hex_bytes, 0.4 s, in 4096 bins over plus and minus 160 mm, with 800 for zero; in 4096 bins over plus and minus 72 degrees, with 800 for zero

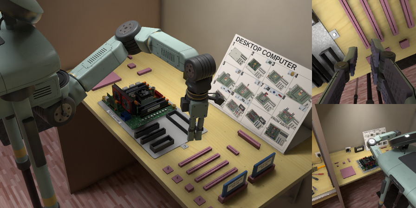R 123 772 885, -1 100 0, 14 0 -99, 20. Base. Camera 1761, 0 60 80, 100 0 0

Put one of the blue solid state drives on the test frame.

AFECEA8117FF808608D49800800800
